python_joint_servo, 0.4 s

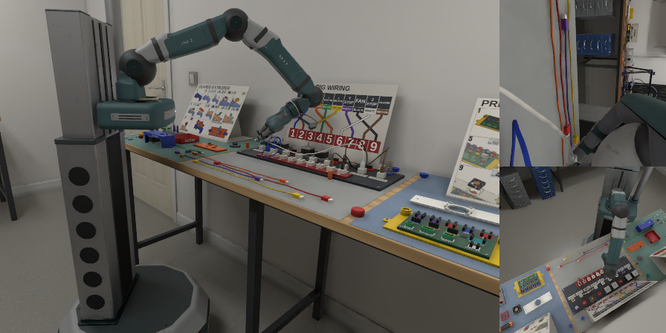R joints -4 59 75 102 120, 472 53 90, -53 48 -70, -67 -74 0, 0, tips 14 36 125, 16 59 127, 7 44 66. Torso joints 641. Base. Camera 352 -1050 297, 7 96 -27, 100 -7 3
arm.servo_j([-0.074, 1.033, 1.305, 1.781, 2.096])
arm.gripper.move(0.000)
arm.move_thumb(0.014, 0.036, 0.125)
arm.move_index(0.016, 0.059, 0.127)
arm.move_middle(0.007, 0.044, 0.066)
torso.move(0.641)
base.move(0.000, 0.000, 0.000)

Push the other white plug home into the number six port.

arm.servo_j([-0.074, 0.969, 1.321, 1.834, 2.094])
arm.move_thumb(0.016, 0.046, 0.122)
arm.move_index(0.017, 0.047, 0.123)
arm.move_middle(0.007, 0.044, 0.065)
